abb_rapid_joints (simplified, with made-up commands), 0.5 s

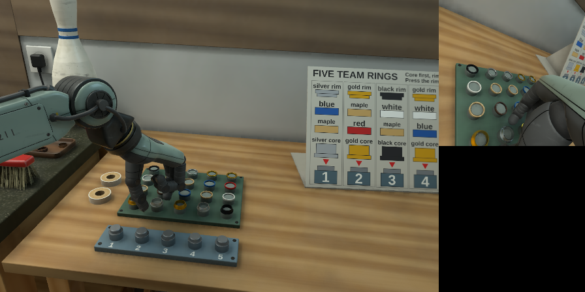R joints 41 -4 99 -6 -59 11, 440 -310 38, 0 1 -100, 64 -76 -1, 21, tips 19 28 149, 20 84 150, 7 52 90, -13 49 80. Torso joints 820. Camera -110 -392 414, 90 -7 -42, -6 -100 4
MoveAbsJ [40.8,-4.1,99.2,-6.2,-59.0,10.6], v10, fine, tool0;
g_MoveTo 20.8;
Set_thumb [19.3,28.2,148.7];
Set_index [20.2,83.8,150.1];
Set_middle [7.5,52.4,89.7];
Set_ring [-13.4,48.7,79.5];
Set_torso [819.5];

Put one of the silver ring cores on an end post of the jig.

MoveAbsJ [40.8,-3.9,98.0,-6.3,-57.8,10.8], v20, fine, tool0;
g_MoveTo 17.5;
Set_thumb [19.3,31.2,148.2];
Set_index [20.2,81.3,149.6];
Set_middle [7.4,52.3,89.7];
Set_ring [-13.4,48.7,79.6];
